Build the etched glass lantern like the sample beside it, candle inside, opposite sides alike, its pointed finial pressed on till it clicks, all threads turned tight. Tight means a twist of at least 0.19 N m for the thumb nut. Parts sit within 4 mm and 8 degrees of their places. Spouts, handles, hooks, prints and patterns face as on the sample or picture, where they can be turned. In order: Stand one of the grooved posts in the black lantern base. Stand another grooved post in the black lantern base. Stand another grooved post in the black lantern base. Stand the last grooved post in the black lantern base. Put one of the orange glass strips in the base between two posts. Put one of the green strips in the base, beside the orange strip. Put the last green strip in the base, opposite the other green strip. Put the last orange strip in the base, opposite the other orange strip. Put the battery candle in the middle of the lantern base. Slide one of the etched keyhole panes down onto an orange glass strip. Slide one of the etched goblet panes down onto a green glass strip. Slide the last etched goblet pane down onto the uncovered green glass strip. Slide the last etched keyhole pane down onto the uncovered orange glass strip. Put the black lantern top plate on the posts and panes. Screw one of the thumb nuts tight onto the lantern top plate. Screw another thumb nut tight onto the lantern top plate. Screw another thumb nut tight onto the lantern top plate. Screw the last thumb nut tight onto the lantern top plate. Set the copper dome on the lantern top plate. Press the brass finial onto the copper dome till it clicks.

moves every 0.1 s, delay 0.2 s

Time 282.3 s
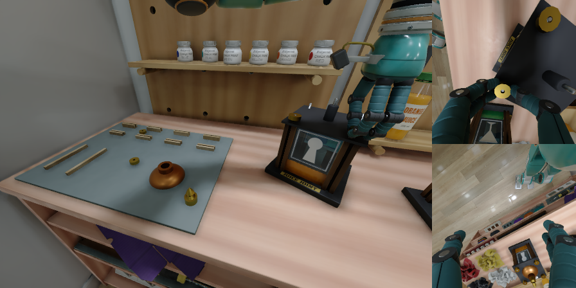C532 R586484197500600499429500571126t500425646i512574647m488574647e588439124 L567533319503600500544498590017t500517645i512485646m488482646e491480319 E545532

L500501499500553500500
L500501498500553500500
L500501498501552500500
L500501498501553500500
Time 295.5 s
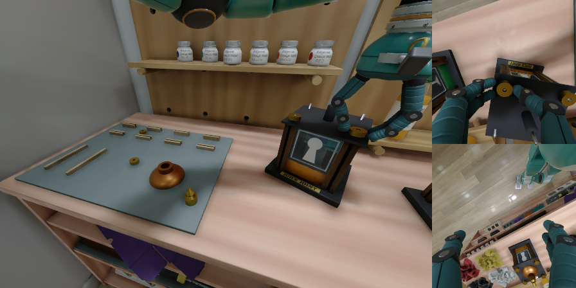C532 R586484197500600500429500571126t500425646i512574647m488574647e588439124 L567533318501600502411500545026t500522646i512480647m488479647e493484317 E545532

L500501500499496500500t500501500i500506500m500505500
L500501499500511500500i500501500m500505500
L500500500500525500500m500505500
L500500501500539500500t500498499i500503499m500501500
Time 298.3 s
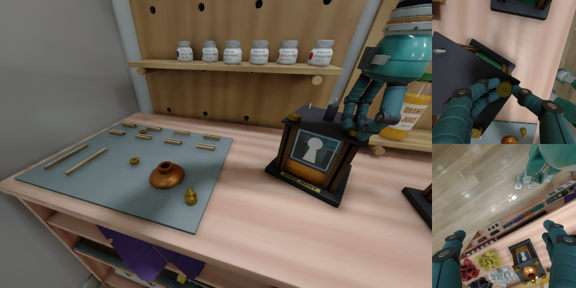C532 R586484197500600500429500571126t500425646i512574647m488574647e588439124 L567533318501600501456502410016t500520645i512486647m488486646e492475319 E545532

L500499499500556500500t500487495m500510497
L500499499500551500500t500494498i500506498m500505499
L500499499500543500500t500501500i500499500m500500499
L500499499501529500500t500502500i500498500m500499500
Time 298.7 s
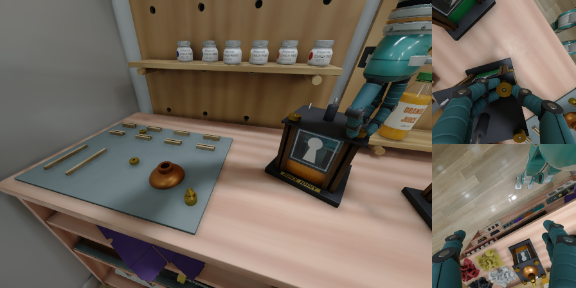C532 R586484197500600500429500571126t500425646i512574647m488574647e587439124 L567533318501600501405502469017t500520645i512486647m488486646e492474319 E545532

L499499499501513501500t500502500i500497500m500497500
Lt500503500i500497500m500496500
Lt500506500i500491500m500491500
Lt500503500m500491499
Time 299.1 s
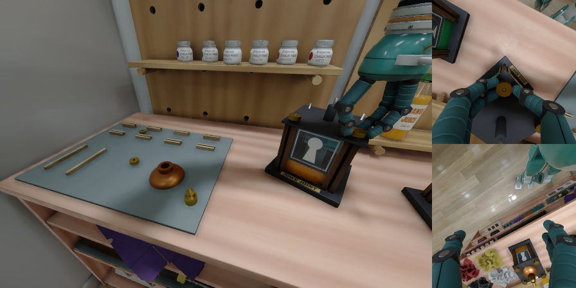C532 R586484197500600500429500571126t500425646i512574647m488574647e588439124 L567533318501600502400501495023t500523645i512482647m488483647e492473319 E545532

Lm500493500
Lm500497500
Li500500499
Lm500501500
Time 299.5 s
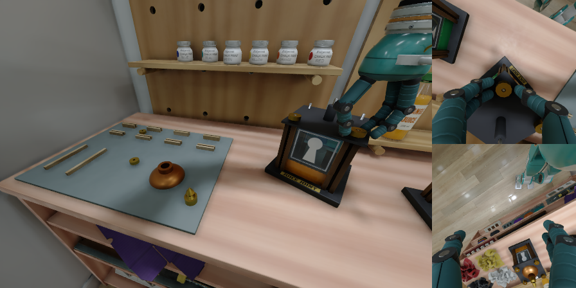C532 R586484197500600499429500571126t500425646i512574647m488574647e588439124 L567533318501600502400501494034t500526645i512475646m488475646e492473319 E545532

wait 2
L500500501500485499500
L500500501499469499500
L499500500499457500500
L500500500500450500500
L500500500500448500500
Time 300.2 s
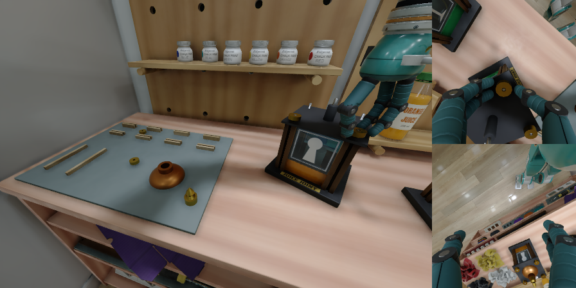C532 R586484197500600500429500571126t500425646i512574647m488574647e588439124 L567533318501600501410501457033t500526645i512475646m488475646e491474320 E545532

L500500499500447500500e500505499
L500500500499446500500
L500500500500447499500
L500500500500447500500
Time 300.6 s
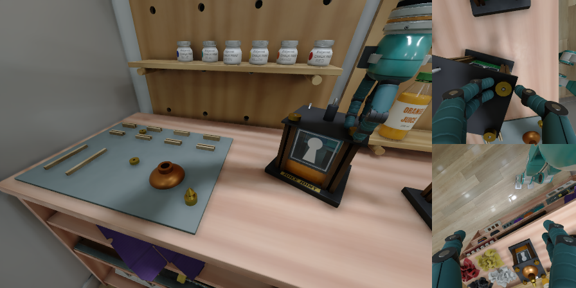C532 R586484197500600500429500571126t500425646i512574647m488574647e587439124 L567533318501600501466501406033t500526645i512475646m488475646e492475319 E545532

L500500500500447500500
L500500500499447500500
L500500500500447499500
L500500500500447499500
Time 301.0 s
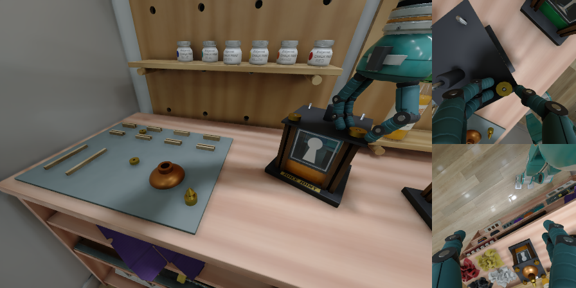C532 R586484197500600500429500571126t500425646i512574647m488574647e588439124 L567533318501600501542501409033t500526645i512475646m488475646e492476319 E545532

L500500500500446500500
L500500500499446500500
L501500499499447500500e500506498
L500500500500447500500
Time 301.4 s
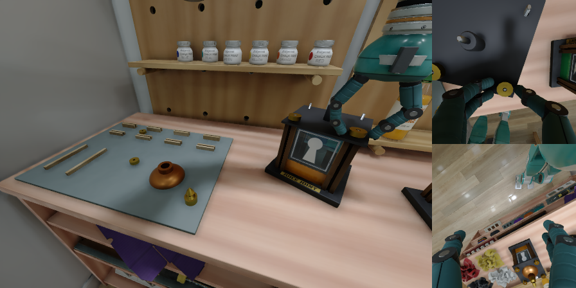C532 R586484197500600500429500571126t500425646i512574647m488574647e588439124 L567533318501600501594499466033t500526645i512475646m488475646e492477319 E545532

L500500500500447500500
L500500500500447500500
L500500500500447500500
L500500500500446500500
